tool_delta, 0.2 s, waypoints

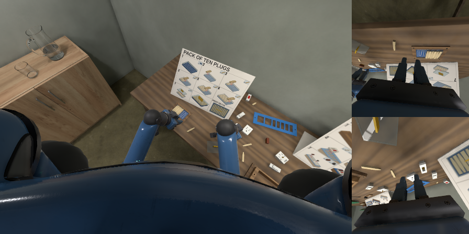R 327 704 248, 54 82 19, -33 -1 94, 22. L 14 697 320, 50 80 33, -54 0 84, 22. Base. Camera 789, 0 90 44, 100 0 0

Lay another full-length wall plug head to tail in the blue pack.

R476460523505503507500 L502467513503504504500 B500500500
